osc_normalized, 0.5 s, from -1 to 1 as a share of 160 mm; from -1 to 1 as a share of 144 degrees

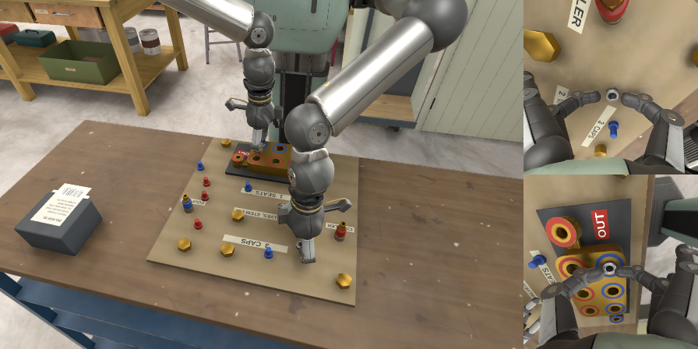R 364 -29 60, -2 0 -100, -100 2 2, 13, tips 0 -18 129, 23 93 137, 0 13 130, -23 93 137. L 635 124 19, -2 -1 -100, 92 39 -2, 26, tips 0 23 129, 23 -103 129, 0 -21 130, -23 -103 129. Base. Camera 1013 140 618, -68 -18 -71, -24 97 -2

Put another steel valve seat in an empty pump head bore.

[0.000, 0.000, 0.000, 0.000, 0.000, 0.000, 0.70, 0.000, -0.030, 0.005, 0.000, 0.021, -0.014, 0.000, 0.042, 0.006, 0.000, 0.021, -0.014, 0.000, 0.000, 0.000, 0.000, 0.000, 0.000, 0.80, 0.000, -0.031, 0.000, 0.000, 0.000, 0.000, 0.000, 0.055, 0.001, 0.000, 0.000, 0.000, 0.000, 0.000, 0.000]
